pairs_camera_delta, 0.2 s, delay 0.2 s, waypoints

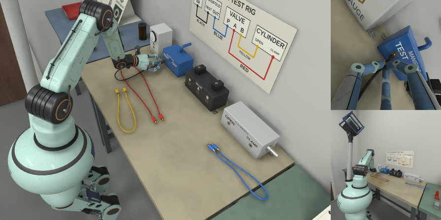R -42 -267 1466, 77 -4 63, 63 18 -76, 6, tips 0 -14 145, 8 5 143, -8 5 144. Base. Camera 924, 2 -68 -73

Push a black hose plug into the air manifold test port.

position x=+5 y=-5 z=-2 rotation rx=-0.4 ry=-0.4 rz=+0.5 grip=-4 thumb thumb_x=+0 thumb_y=+1 thumb_z=+0 index index_x=-1 index_y=-1 index_z=+0 middle middle_x=+1 middle_y=-1 middle_z=-1 | base forward=+0 left=+0 turn_left=+0.0
